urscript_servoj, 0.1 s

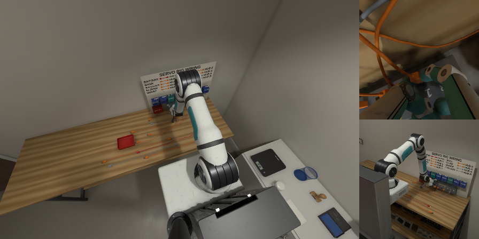R joints 1 62 102 6 -28 -12, 716 -28 51, 69 -7 -72, 73 9 68, 38, tips 0 28 100, 12 -1 145, 16 22 108, -15 20 107, -15 -3 147. Torso joints 875. Camera 12 164 949, 53 -19 -83, -33 -95 0
servoj([0.0239, 1.0852, 1.7740, 0.1092, -0.4841, -0.2082])
rq_move(194)
set_thumb([0.000, 0.028, 0.100])
set_index([0.012, -0.001, 0.145])
set_middle([0.016, 0.022, 0.108])
set_ring([-0.015, 0.020, 0.107])
set_little([-0.015, -0.003, 0.147])
set_torso([0.875])

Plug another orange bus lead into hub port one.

servoj([0.0486, 1.0862, 1.7752, -0.0179, -0.4492, -0.0513])
set_index([0.003, -0.002, 0.141])
set_ring([-0.015, 0.021, 0.107])
set_little([-0.006, -0.003, 0.143])
